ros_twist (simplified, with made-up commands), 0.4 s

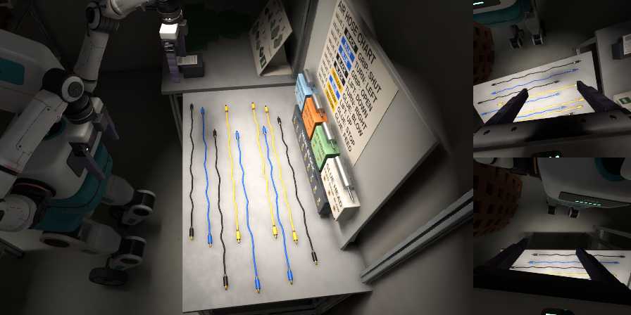R 284 -104 349, 0 0 -100, 0 100 0, 128. L 447 251 391, 0 0 -100, 0 100 0, 128. Base. Camera 671 -587 1037, -2 58 -82, 100 4 0

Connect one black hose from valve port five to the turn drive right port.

right_twist: {linear: {x: 0.000, y: 0.000, z: 0.000}, angular: {x: 0.00, y: 0.00, z: 0.00}}
right_gripper: {position: 0.128}
left_twist: {linear: {x: 0.000, y: 0.000, z: 0.000}, angular: {x: 0.00, y: 0.00, z: 0.00}}
left_gripper: {position: 0.128}
cmd_vel: {linear: {x: 0.210, y: 0.006}, angular: {z: 0.125}}
